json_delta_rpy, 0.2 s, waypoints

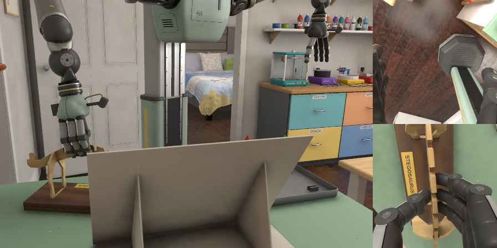R 232 -623 153, 22 2 -98, 63 -77 12, 1, tips 0 -12 144, 23 7 146, 0 7 146, -23 5 146. L 424 350 371, 0 0 -100, 0 -100 0, 126, tips 0 76 145, 23 -74 147, 0 -74 147, -23 -74 147. Base. Camera 1003 -1040 439, -67 70 -25, 72 69 1

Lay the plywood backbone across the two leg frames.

{"right": {"position": {"x": -0.3, "y": -0.2, "z": -1.7}, "rotation": {"roll": 0.0, "pitch": 0.1, "yaw": 0.0}, "grip": 0.00, "thumb": {"thumb_x": 0.0, "thumb_y": 11.2, "thumb_z": -4.7}, "index": {"index_x": 0.0, "index_y": -5.3, "index_z": -2.0}, "middle": {"middle_x": 0.0, "middle_y": -4.9, "middle_z": -1.9}, "ring": {"ring_x": 0.0, "ring_y": -6.4, "ring_z": -2.9}}, "left": {"position": {"x": 0.2, "y": -0.6, "z": 0.1}}, "base": {"forward": 0.1, "left": 0.0, "turn_left": 0.0}}
